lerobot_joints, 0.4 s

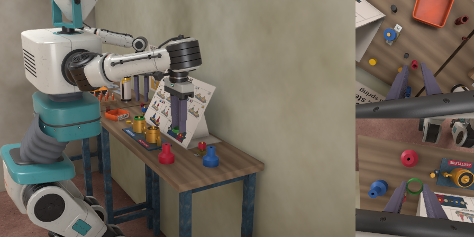R joints 113 53 -112 123 -81 80 -112, 374 -214 108, 0 -1 -100, 2 100 -1, 42. L joints 98 56 -107 92 94 -80 78, 491 338 56, 0 1 -100, -69 72 0, 32. Torso joints 254. Base. Camera -354 -1477 629, 47 82 -32, 87 -50 0
{"right_j1.pos": 112.7, "right_j2.pos": 52.7, "right_j3.pos": -111.8, "right_j4.pos": 123.2, "right_j5.pos": -80.6, "right_j6.pos": 80.2, "right_j7.pos": -111.9, "right_grip.pos": 32, "left_j1.pos": 98.2, "left_j2.pos": 56.4, "left_j3.pos": -106.8, "left_j4.pos": 92.2, "left_j5.pos": 93.8, "left_j6.pos": -79.9, "left_j7.pos": 78.5, "left_grip.pos": 25, "t1.pos": 254.2, "forward.pos": 0.0, "left.pos": 0.0, "turn_left.pos": 0.0}

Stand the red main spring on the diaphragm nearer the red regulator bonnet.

{"right_j1.pos": 111.1, "right_j2.pos": 36.1, "right_j3.pos": -106.8, "right_j4.pos": 121.4, "right_j5.pos": -77.6, "right_j6.pos": 77.9, "right_j7.pos": -97.5, "right_grip.pos": 30, "left_j1.pos": 98.2, "left_j2.pos": 56.5, "left_j3.pos": -106.8, "left_j4.pos": 92.2, "left_j5.pos": 93.9, "left_j6.pos": -79.8, "left_j7.pos": 78.4, "left_grip.pos": 25, "t1.pos": 254.4, "forward.pos": 0.0, "left.pos": 0.0, "turn_left.pos": 0.0}
